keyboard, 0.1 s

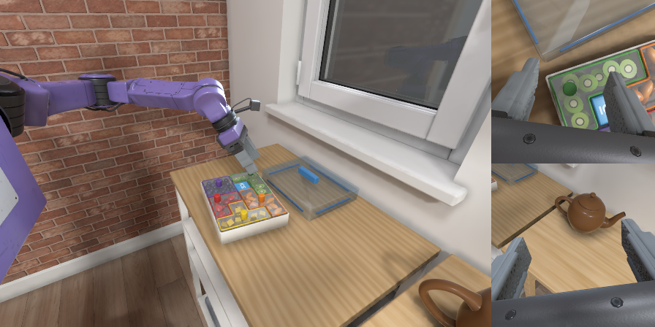R 122 107 -119, 46 37 80, 87 -35 -34, 94. L 19 342 587, 53 84 -6, -12 0 -99, 67. Base. Camera 425, 0 51 86, 100 1 0

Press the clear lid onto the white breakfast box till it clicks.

L> d15 r6 s1 q4 l1 z27
